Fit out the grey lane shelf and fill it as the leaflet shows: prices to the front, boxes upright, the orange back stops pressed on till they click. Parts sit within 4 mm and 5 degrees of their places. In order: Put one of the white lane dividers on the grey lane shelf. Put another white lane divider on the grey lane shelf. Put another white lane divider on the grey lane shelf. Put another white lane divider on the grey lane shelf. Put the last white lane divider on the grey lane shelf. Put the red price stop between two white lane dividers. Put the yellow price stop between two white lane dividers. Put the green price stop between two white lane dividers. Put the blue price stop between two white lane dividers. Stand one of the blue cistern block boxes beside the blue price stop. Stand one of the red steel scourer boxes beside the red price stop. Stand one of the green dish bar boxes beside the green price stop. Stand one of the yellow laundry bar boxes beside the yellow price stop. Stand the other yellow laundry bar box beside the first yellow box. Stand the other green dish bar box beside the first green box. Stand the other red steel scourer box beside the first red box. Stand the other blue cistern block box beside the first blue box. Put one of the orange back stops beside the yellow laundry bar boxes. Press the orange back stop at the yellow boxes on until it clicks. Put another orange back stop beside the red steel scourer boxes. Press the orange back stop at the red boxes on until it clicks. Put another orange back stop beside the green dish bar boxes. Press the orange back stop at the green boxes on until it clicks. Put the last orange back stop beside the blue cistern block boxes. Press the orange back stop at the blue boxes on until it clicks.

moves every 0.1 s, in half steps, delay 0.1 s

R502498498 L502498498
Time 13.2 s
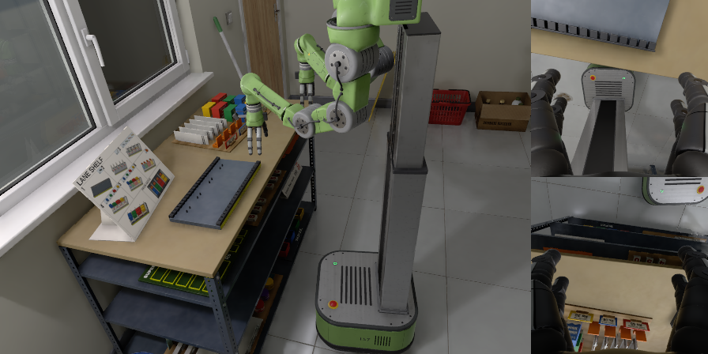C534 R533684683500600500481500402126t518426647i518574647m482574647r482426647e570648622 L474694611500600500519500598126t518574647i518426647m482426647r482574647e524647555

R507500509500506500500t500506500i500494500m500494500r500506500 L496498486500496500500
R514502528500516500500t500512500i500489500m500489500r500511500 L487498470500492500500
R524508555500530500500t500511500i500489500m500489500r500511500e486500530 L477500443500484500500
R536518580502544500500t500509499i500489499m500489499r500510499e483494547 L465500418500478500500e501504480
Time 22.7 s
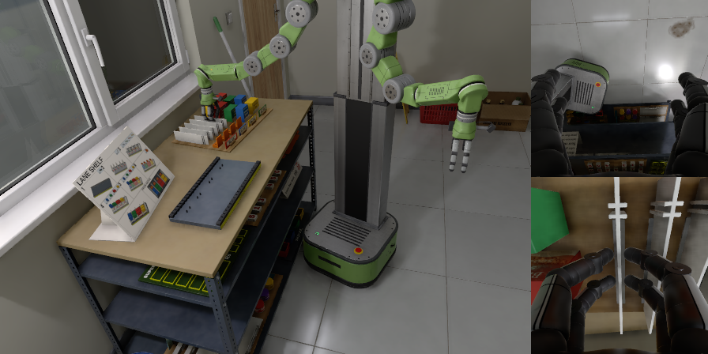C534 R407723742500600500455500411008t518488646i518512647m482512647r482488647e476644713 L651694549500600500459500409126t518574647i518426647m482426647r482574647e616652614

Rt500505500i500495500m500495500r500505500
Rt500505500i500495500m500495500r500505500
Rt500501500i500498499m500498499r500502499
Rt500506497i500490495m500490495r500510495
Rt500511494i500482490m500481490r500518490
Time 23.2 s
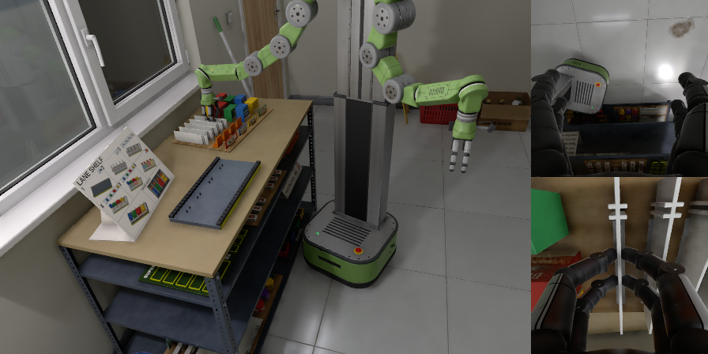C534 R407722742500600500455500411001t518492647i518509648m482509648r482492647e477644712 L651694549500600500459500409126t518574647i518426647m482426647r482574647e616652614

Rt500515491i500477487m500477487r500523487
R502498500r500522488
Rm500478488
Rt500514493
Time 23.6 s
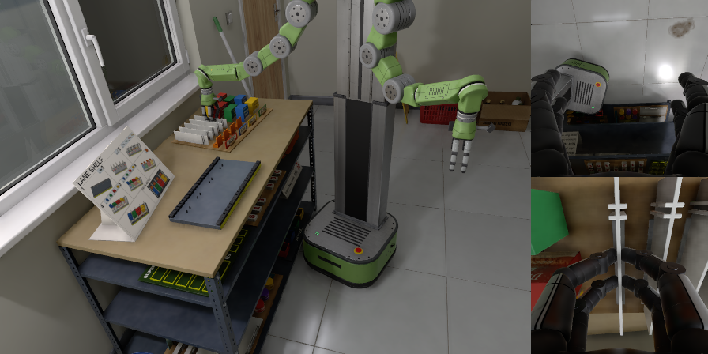C534 R407723742500600500455500411000t518493646i518507646m482507646r482493646e477644712 L651694549500600500459500409126t518574647i518426647m482426647r482574647e616652614

hold
hold
R502476500
R503452495
R509426478
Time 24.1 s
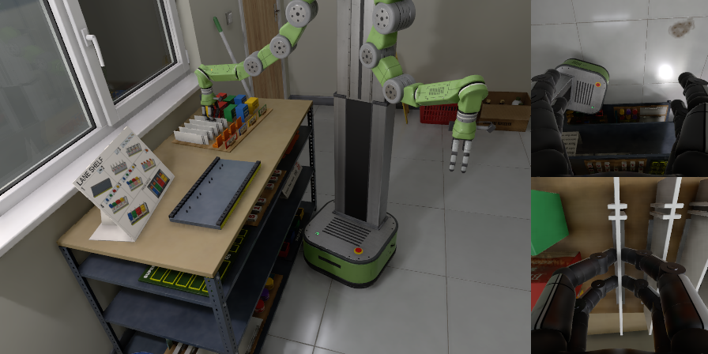C534 R407722742500600500455500411000t518493646i518507646m482507646r482493646e477644712 L651694549500600500459500409126t518574647i518426647m482426647r482574647e616652614

R519418455500498500500
R533432420500496500500
R544458390
R550482373500496498500
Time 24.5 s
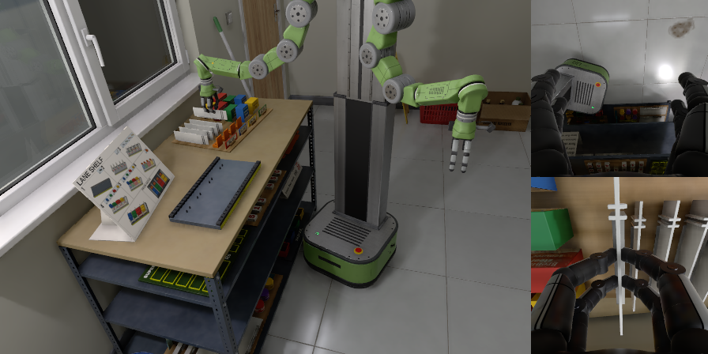C534 R410707733499600501456500410000t518493646i518507646m482507646r482493646e484648706 L651694549500600500459500409126t518574647i518426647m482426647r482574647e616652614

R549492369
R547500372498496498500
R549500371498496498500
R549500371498496498500
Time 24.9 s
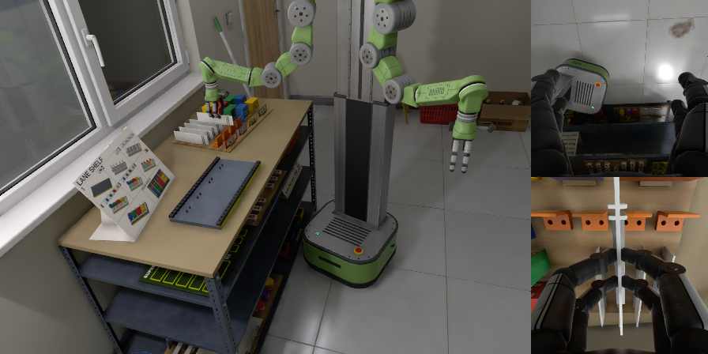C534 R420704707499600501459501409000t518493646i518507646m482507646r482493646e496655695 L651694549500600500459500409126t518574647i518426647m482426647r482574647e615652614

R549500371498496498500
R549500371498496498500
R549500369
R549500369498496500500
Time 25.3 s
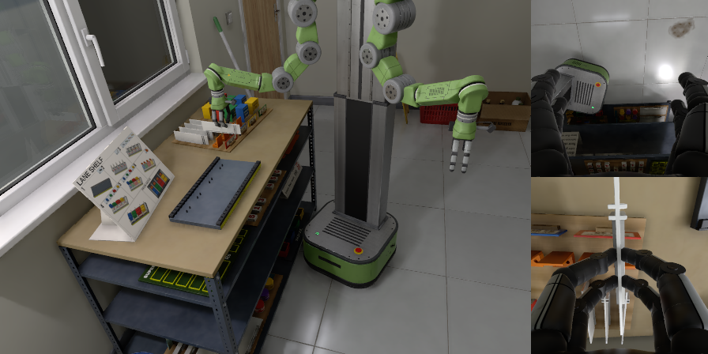C534 R431705681499600501461501408000t518493646i518507646m482507646r482493646e506658687 L652694549500600500459500409126t518574647i518426647m482426647r482574647e615652614

R549500371
R549502371498496498500
R548508374496496499500
R544524386
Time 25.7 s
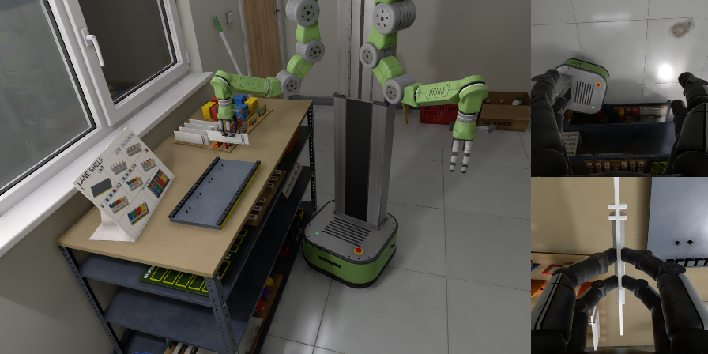C534 R441705654499600501463501407000t518493646i518507646m482507646r482493646e511660681 L652694549500600500459500409126t518574647i518426647m482426647r482574647e616652614

R536536406498498500500
R524542442498498500500
R512540474
R505526493
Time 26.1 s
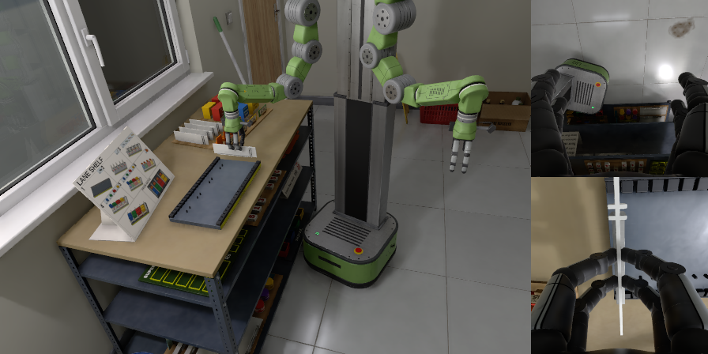C534 R448711634499600501465500406000t518493646i518507646m482507646r482493646e512662676 L652694549500600500459500409126t518574647i518426647m482426647r482574647e616652614

R502510500
hold
hold
hold
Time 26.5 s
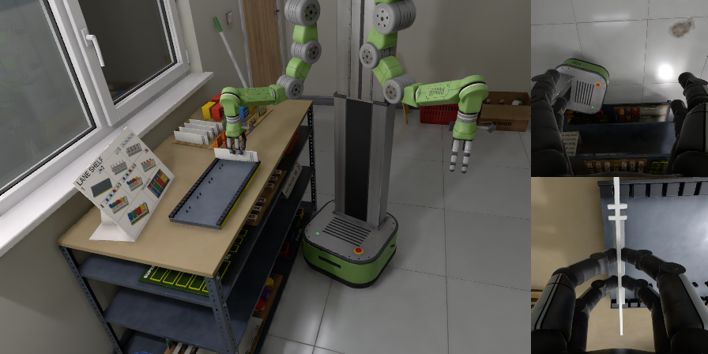C534 R449715633499600500465499406000t518493646i518507646m482507646r482493646e512663676 L652694549500600500459500409126t518574647i518426647m482426647r482574647e616652614

Ri500479489
hold
R499498504
hold
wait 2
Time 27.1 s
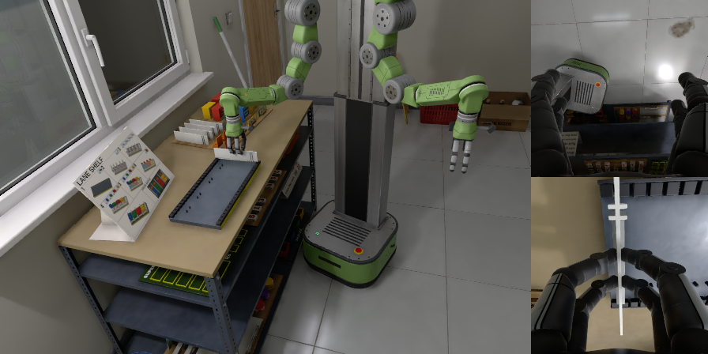C534 R448715634499600500465499406000t518493646i518507646m482507646r482493646e512663676 L652694549500600500459500409126t518574647i518426647m482426647r482574647e616652614

R500502502
R499506506500498500500
R499508508
R501508506
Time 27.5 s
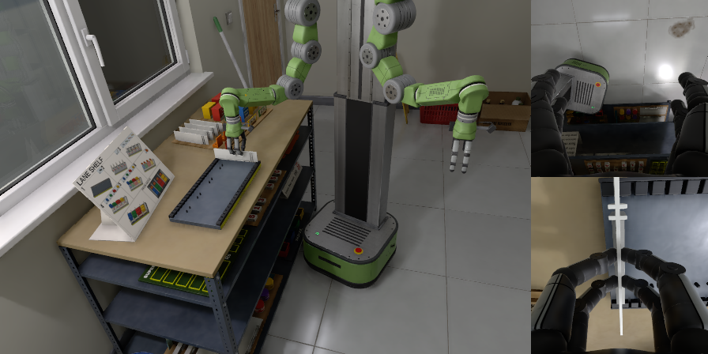C534 R448716634499600500466499406000t518493646i518507646m482507646r482493646e512663676 L652694549500600500459500409126t518574647i518426647m482426647r482574647e616652614

R500510502
R500510500
R500510502
R500510502
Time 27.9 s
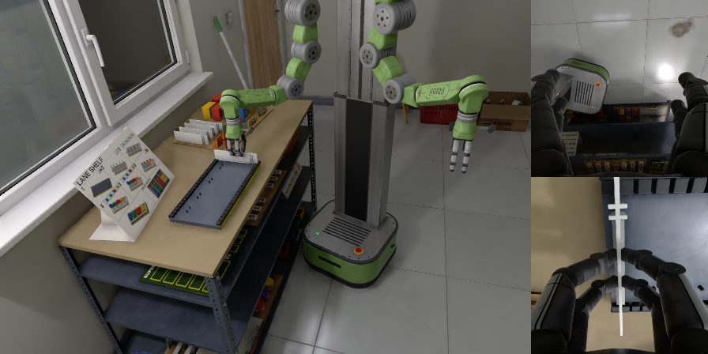C534 R448718634499600500466499406000t518493646i518507646m482507646r482493646e513664676 L652694549500600500459500409126t518574647i518426647m482426647r482574647e616652614

R500510502
R498512502
R498512502
R500500502
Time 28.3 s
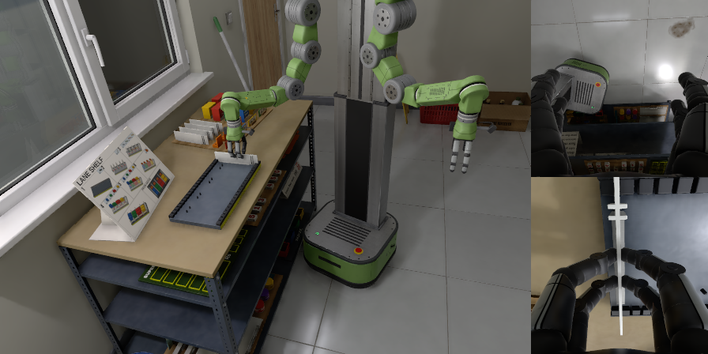C534 R448720634499600500466499406000t518493646i518507646m482507646r482493646e513664676 L652694549500600500459500409126t518574647i518426647m482426647r482574647e616652614

hold
R500500502
hold
hold
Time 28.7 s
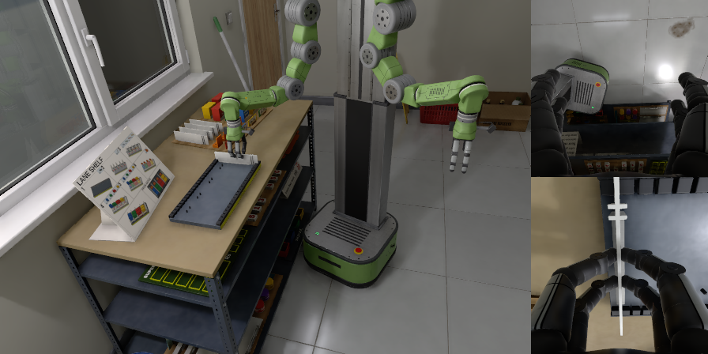C534 R448720634499600500466499406000t518493646i518507646m482507646r482493646e513664676 L652694549500600500459500409126t518574647i518426647m482426647r482574647e616652614

hold
R500498502t500513494i500481491m500481490r500520490
Rt500506497i500491496m500491496r500509496
Rt500499500i500500501m500500501r500500501
Rt500499500i500501500m500501500r500499500
Rt500498500i500502500m500501500r500499500
Rt500498500i500502499m500502499r500498499
Rt500497499i500503499m500503499r500497499
Rm500503499r500497499
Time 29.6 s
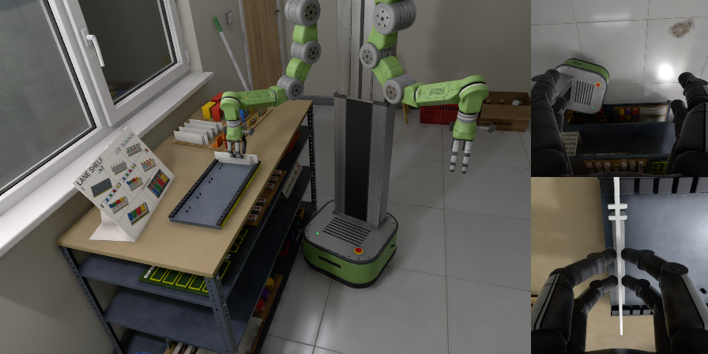C534 R448720634499600500466499406004t518490646i518510646m482510646r482490646e513664677 L652694549500600500459500409126t518574647i518426647m482426647r482574647e616652614

Rt500498500i500503500m500503500r500497500
Ri500503501m500503501r500497501
Rt500498501
R501490504
R499472506
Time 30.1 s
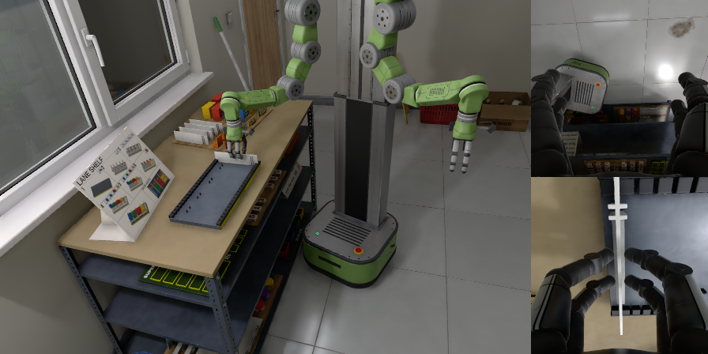C534 R448720634499600500466499406011t518487646i518514646m482514646r482486646e513664677 L652694549500600500459500409126t518574647i518426647m482426647r482574647e616652614

R493454519i500501500m500501500r500499500
R479444550500502500500t500499500
R464448580i500501500
R451468606500504498500
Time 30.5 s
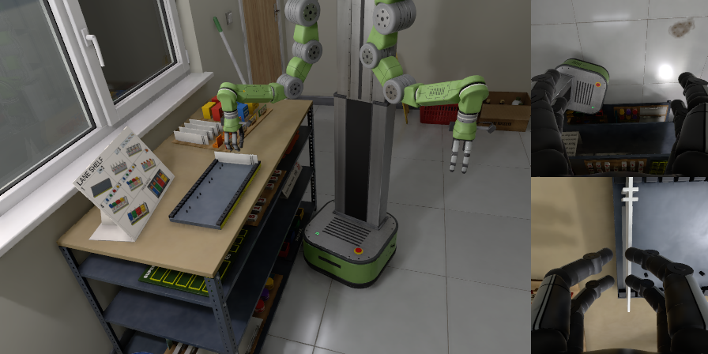C534 R445710641498600499465499406013t518485646i518514647m482514647r482486647e512663678 L652694549500600500459500409126t518574647i518426647m482426647r482574647e616652614

R445488621502504498500
R442498626502504500500
R440502626502504500500
R442504626502504500500
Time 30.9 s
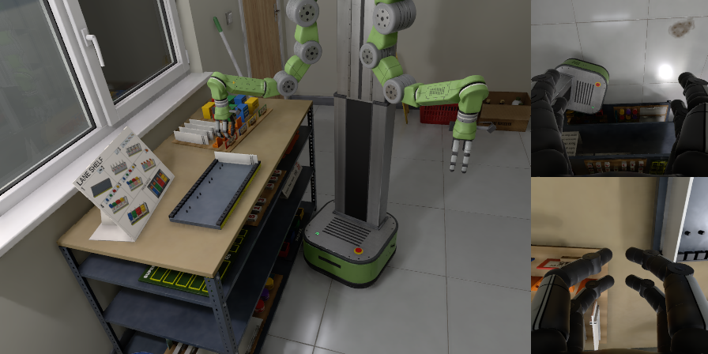C534 R433708665499600499463499407014t518485646i518515647m482515647r482485647e508661682 L652694549500600500459500409126t518574647i518426647m482426647r482574647e616652614

R444502628502506500500
R444502628
R444502626502504502500
R442502628502504502500
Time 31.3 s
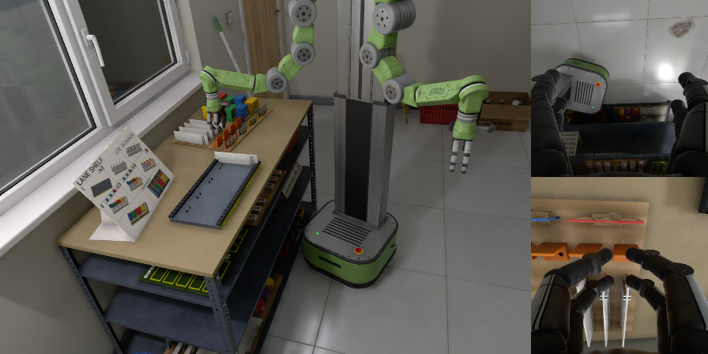C534 R421708690500600499460499408014t518485646i518515647m482515647r482485647e499658689 L652694549500600500459500409126t518574647i518426647m482426647r482574647e616652614

R442504628502504502500
R442504628502504502500
R445506621502504502500
R452512612502504502500
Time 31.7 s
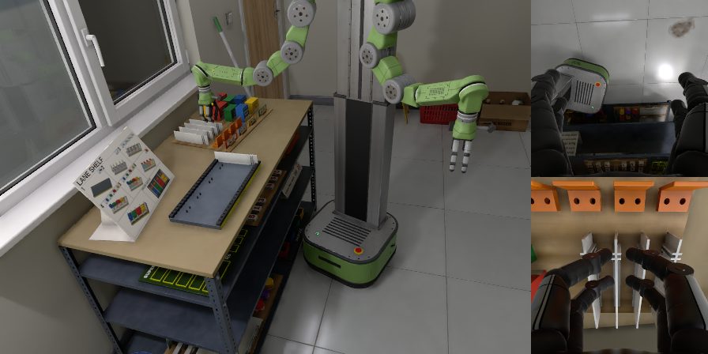C534 R409710716501600499457500410014t518485646i518515647m482515647r482485647e485652698 L651694549500600500459500409126t518574647i518426647m482426647r482574647e616652614

R461520591502504502500
R478528556
R490528526500502502500
R499518506
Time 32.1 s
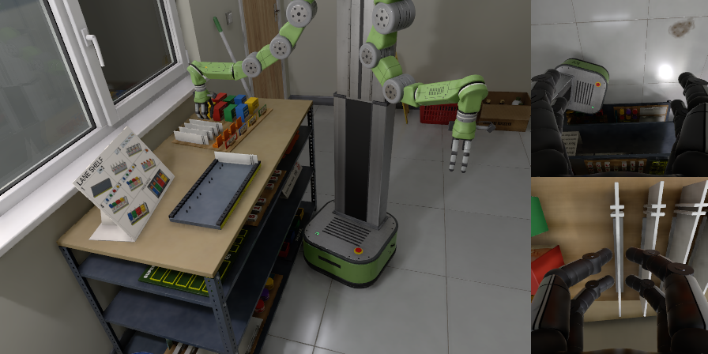C534 R402715732501600500456500410014t518485646i518515647m482515647r482485647e474644708 L651694549500600500459500409126t518574647i518426647m482426647r482574647e616652614

hold
hold
hold
hold
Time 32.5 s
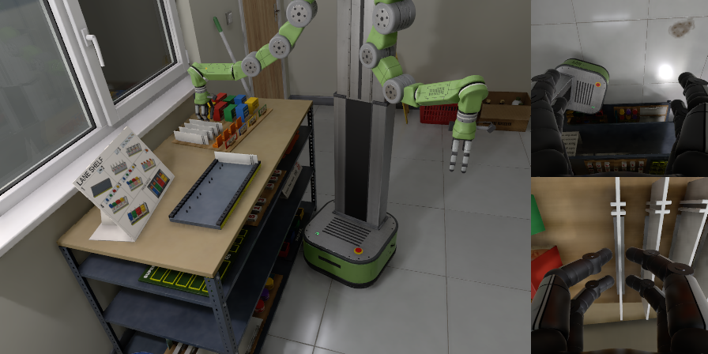C534 R402716732500600500455500411014t518485646i518515647m482515647r482485647e474643708 L651694549500600500459500409126t518574647i518426647m482426647r482574647e616652614

R502512502
R502524500
R504530499502500502500
R502524500t500502500i500497500m500497500r500503500
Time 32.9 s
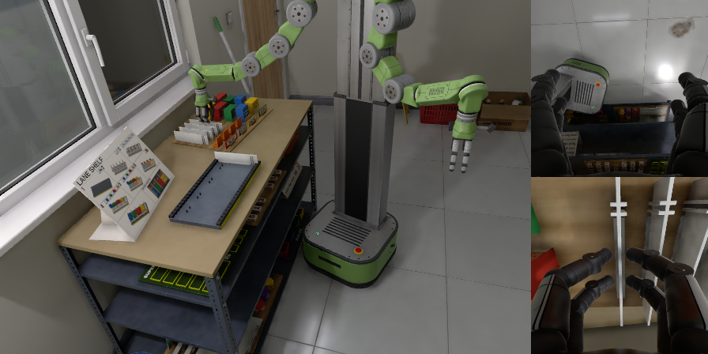C534 R402720732500600500455500411014t518485646i518515647m482515647r482485647e473643708 L651694549500600500459500409126t518574647i518426647m482426647r482574647e616652614

R502516500t500504500i500495500m500495500r500505500
hold
R504500499t500504500i500495500m500495500r500505500
Rt500504500i500495500m500495500r500505500
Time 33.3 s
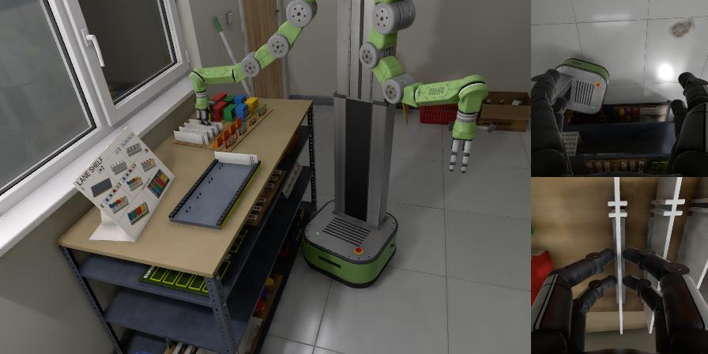C534 R401723732500600501455500411006t518489646i518511647m482510647r482489647e473643708 L651694549500600500459500409126t518574647i518426647m482426647r482574647e616652614

Rt500504500i500495500m500495500r500505500
Rt500504501i500499500m500499500r500501500
Rt500504498i500491496m500491496r500509496
Rt500510495i500483491m500483491r500517491
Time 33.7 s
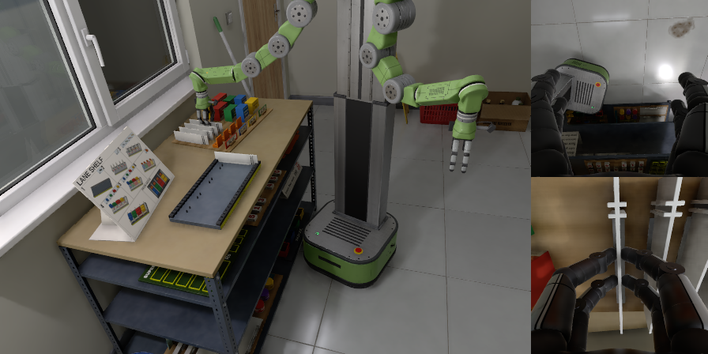C534 R402723732500600501455500411001t518492647i518509647m482509648r482491647e474644708 L651694549500600500459500409126t518574647i518426647m482426647r482574647e616652614

Rt500514491i500476486m500476486r500524486
R502498500i500478487m500477487r500523487
Ri500478488r500522488
Ri500479489m500478488
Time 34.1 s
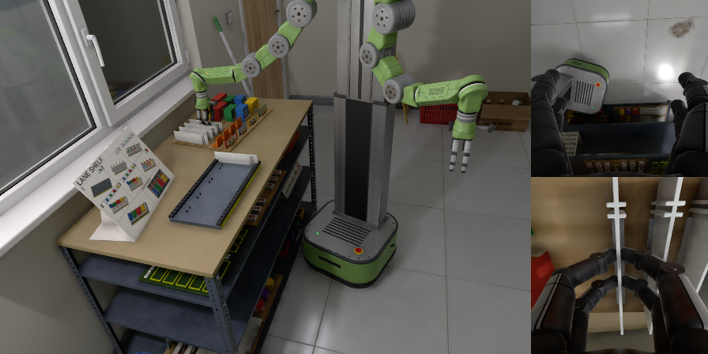C534 R402723732500600501455500411000t518492645i518507646m482507646r482493646e474644708 L651694549500600500459500409126t518574647i518426647m482426647r482574647e616652614

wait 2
R502476500
R504452497
R508424485
R515410465
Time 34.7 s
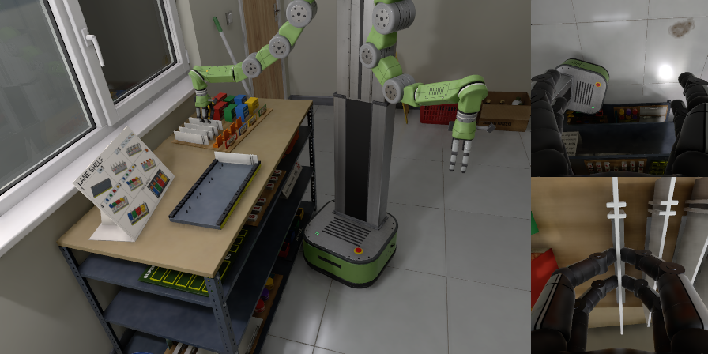C534 R402718732499600501455500411000t518492645i518507646m482507646r482493646e475644708 L651694549500600500459500409126t518574647i518426647m482426647r482574647e616652614

R524422428500498500500
R534450392500496498500
R542478372
R541490368498496498500
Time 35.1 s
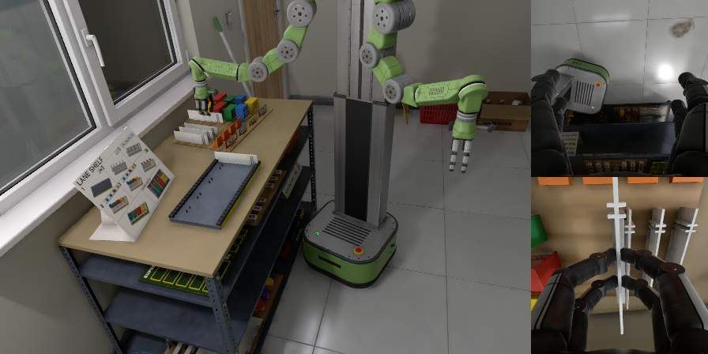C534 R406704718499600501456501410000t518492645i518507646m482507646r482493646e482649700 L651694549500600500459500409126t518574647i518426647m482426647r482574647e616652614

R541498368498496498500
R541500366498496498500
R541500368
R541498368498496498500
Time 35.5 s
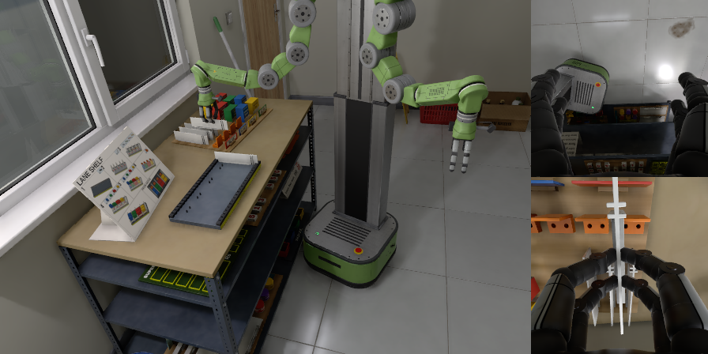C534 R414703691499600501459500409000t518492645i518507646m482507646r482493646e491654689 L651694549500600500459500409126t518574647i518426647m482426647r482574647e616652614

R543500368
R543500368498496498500
R541500368
R541498368498496500500
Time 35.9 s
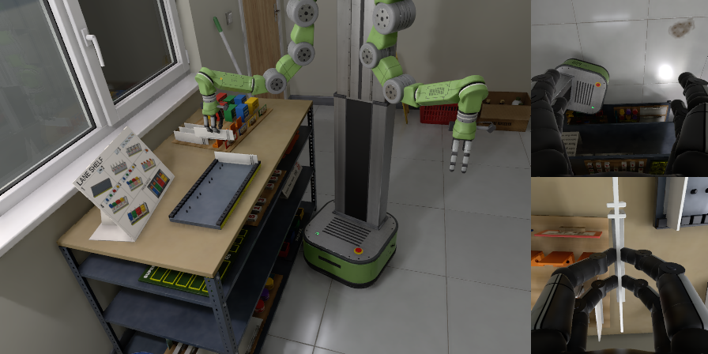C534 R423703664499600501461500408000t518492645i518507646m482507646r482493646e496657681 L652694549500600500459500409126t518574647i518426647m482426647r482574647e616652614

R541498370
R541500370498496500500
R541504370
R540510373
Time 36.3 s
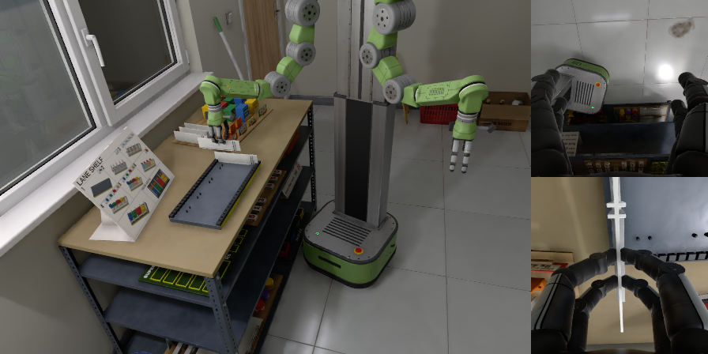C534 R431703637499600501463500407000t518492645i518507646m482507646r482493646e499657671 L652694549500600500459500409126t518574647i518426647m482426647r482574647e616652614

R534528390498498500500
R529546411498496500500
R518552447
R507542479
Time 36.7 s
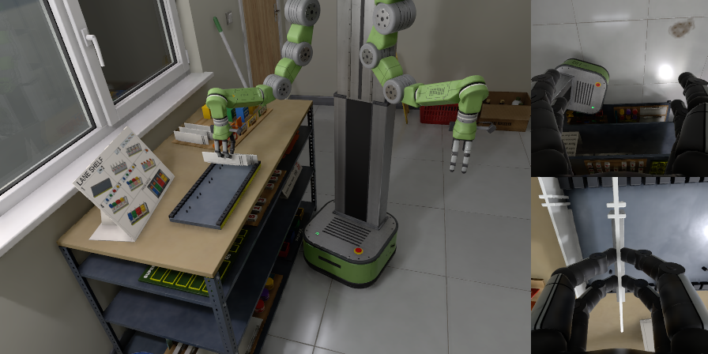C534 R439709613499600501465501406000t518492645i518507646m482507646r482493646e498656661 L652694549500600500459500409126t518574647i518426647m482426647r482574647e616652614

R502526498
hold
hold
hold
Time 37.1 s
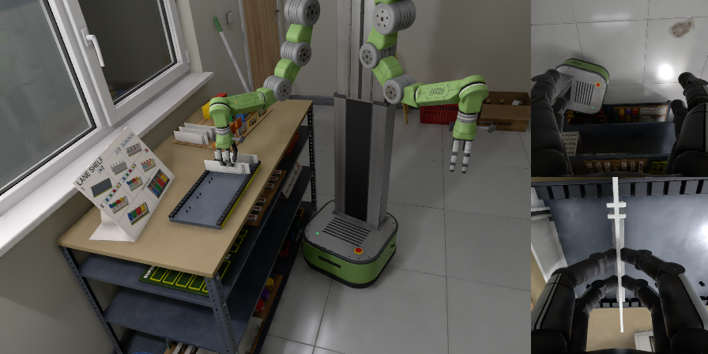C534 R440715610499600500465500406000t518492645i518507646m482507646r482493646e499657660 L652694549500600500459500409126t518574647i518426647m482426647r482574647e616652614

hold
hold
hold
R499498504
hold
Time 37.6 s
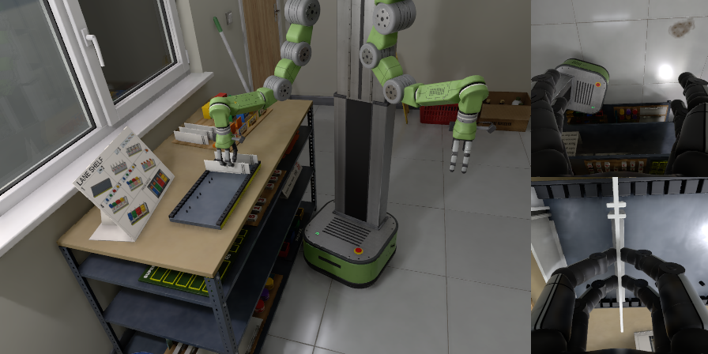C534 R440715610499600500465500406000t518492645i518507646m482507646r482493646e499657661 L652694549500600500459500409126t518574647i518426647m482426647r482574647e616652614

hold
hold
R500500502
R500504502501500504500
R501508504
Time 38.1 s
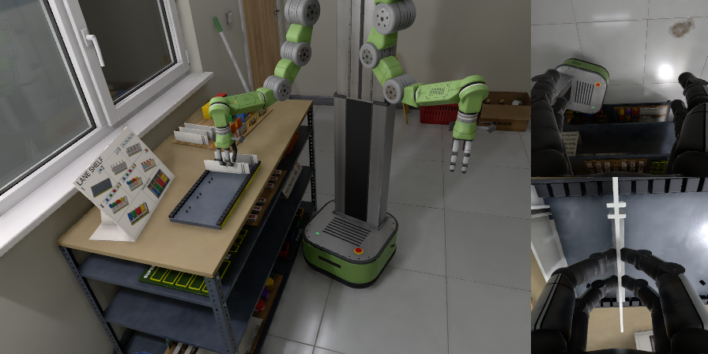C534 R439715611499600500465500406000t518492645i518507646m482507646r482493646e499657661 L652694549500600500459500409126t518574647i518426647m482426647r482574647e616652614

R503510504
R500508502
R500510502
R500510502
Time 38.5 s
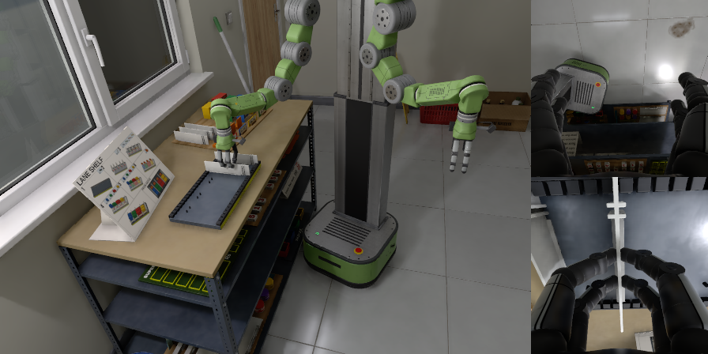C534 R439717611497600500465499406000t518492645i518507646m482507646r482493646e499657661 L652694549500600500459500409126t518574647i518426647m482426647r482574647e616652614

R500510502
R500510502
R502510502
R503508504
